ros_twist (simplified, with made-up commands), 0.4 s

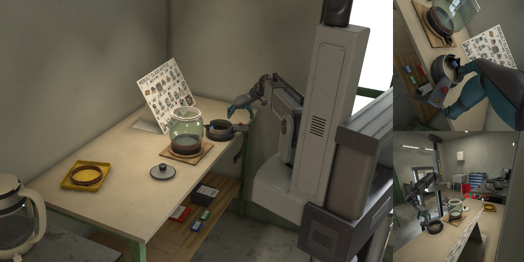R 609 -389 110, 17 -19 -97, 76 66 1, 93, tips 15 -10 122, 23 104 119, 6 104 123, -9 31 78, -18 32 70. Base. Camera -489 1177 1041, 58 -66 -47, -74 -67 3

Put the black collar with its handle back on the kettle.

twist: {linear: {x: 0.000, y: 0.002, z: -0.033}, angular: {x: 0.00, y: 0.00, z: 0.02}}
gripper: {position: 0.093}
thumb: {thumb_x: 0.000, thumb_y: 0.000, thumb_z: 0.000}
index: {index_x: 0.000, index_y: 0.000, index_z: 0.000}
middle: {middle_x: 0.000, middle_y: 0.000, middle_z: 0.000}
ring: {ring_x: 0.000, ring_y: 0.000, ring_z: 0.000}
little: {little_x: 0.000, little_y: 0.000, little_z: 0.000}
cmd_vel: {linear: {x: 0.000, y: 0.000}, angular: {z: 0.000}}
